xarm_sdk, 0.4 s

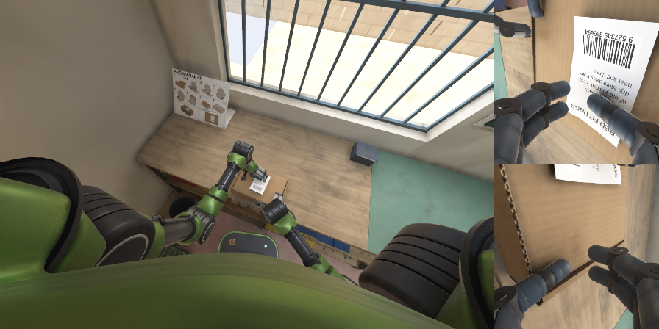R 343 -112 104, 69 -22 -69, 66 -20 72, 17, tips 0 -15 144, 12 19 146, -12 19 147. L 448 -30 112, -20 -68 -71, 21 68 -70, 17, tips 0 19 146, 12 -15 147, -12 -15 146. Base. Camera 93 6 925, 47 6 -88, 12 -99 0
right.set_servo_cartesian([343.4, -112.4, 104.2, 133.9, 0.2, 72.8])
right.set_gripper_position(112)
right.move_thumb(0.0, -14.7, 143.5)
right.move_index(11.5, 19.5, 146.4)
right.move_middle(-11.5, 18.7, 146.5)
left.set_servo_cartesian([448.3, -30.1, 112.0, -135.2, 0.4, 163.4])
left.set_gripper_position(115)
left.move_thumb(0.0, 19.3, 146.4)
left.move_index(11.5, -14.8, 147.1)
left.move_middle(-11.5, -15.1, 146.2)
base.move(0.0, 0.0, 0.0)

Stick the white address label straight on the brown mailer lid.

right.set_servo_cartesian([345.1, -112.3, 100.2, 133.8, 0.3, 72.8])
right.set_gripper_position(175)
right.move_thumb(0.0, -23.4, 146.4)
right.move_index(11.5, 19.6, 146.7)
right.move_middle(-11.5, 18.8, 146.5)
left.set_servo_cartesian([392.0, -8.8, 102.7, -135.5, -0.3, 162.9])
left.set_gripper_position(290)
left.move_thumb(0.0, 45.4, 149.4)
left.move_index(11.5, -14.7, 147.1)
left.move_middle(-11.5, -15.2, 146.2)
base.move(0.1, 0.2, 0.0)
